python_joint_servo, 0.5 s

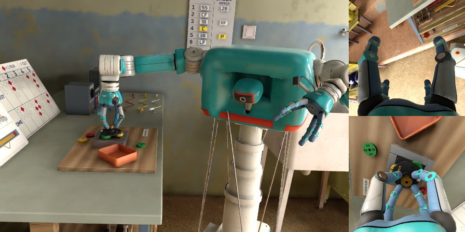R joints 54 69 -41 97 83 -98 118, 476 -389 92, 0 0 -100, 14 -99 0, 32, tips 0 -23 123, 23 0 123, 0 22 123, -23 0 123. L joints 27 47 0 144 -112 92 -65, 392 213 184, 53 -50 -68, -62 -78 9, 126, tips 0 73 123, 73 0 123, 0 -73 123, -73 0 123. Torso joints 381. Base. Camera 1251 310 431, -84 -47 -28, -50 86 5
right.servo_j([0.948, 1.204, -0.717, 1.692, 1.452, -1.717, 2.058])
right.gripper.move(0.032)
right.move_thumb(0.000, -0.023, 0.123)
right.move_index(0.023, 0.000, 0.123)
right.move_middle(0.000, 0.022, 0.123)
right.move_ring(-0.023, 0.000, 0.123)
left.servo_j([0.478, 0.823, 0.004, 2.510, -1.954, 1.614, -1.134])
left.gripper.move(0.126)
left.move_thumb(0.000, 0.073, 0.123)
left.move_index(0.073, 0.000, 0.123)
left.move_middle(0.000, -0.073, 0.123)
left.move_ring(-0.073, 0.000, 0.123)
torso.move(0.381)
base.move(0.000, 0.000, 0.000)

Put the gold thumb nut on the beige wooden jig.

right.servo_j([0.945, 1.205, -0.717, 1.693, 1.452, -1.716, 2.062])
right.gripper.move(0.013)
right.move_thumb(0.000, -0.015, 0.122)
right.move_index(0.014, 0.000, 0.122)
right.move_middle(0.000, 0.013, 0.122)
right.move_ring(-0.014, 0.000, 0.122)
